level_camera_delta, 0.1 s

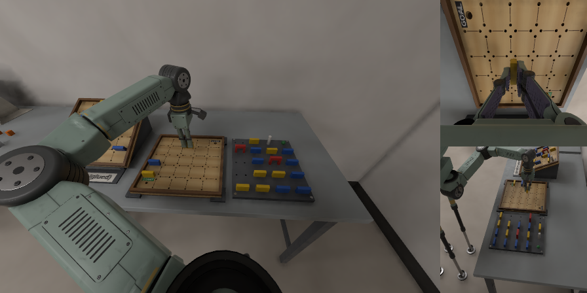R -131 395 467, 1 100 0, -6 0 -100, 11. Base. Camera 495, 0 67 74, 100 0 0

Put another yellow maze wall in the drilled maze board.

R452504507500500501489 B500500500
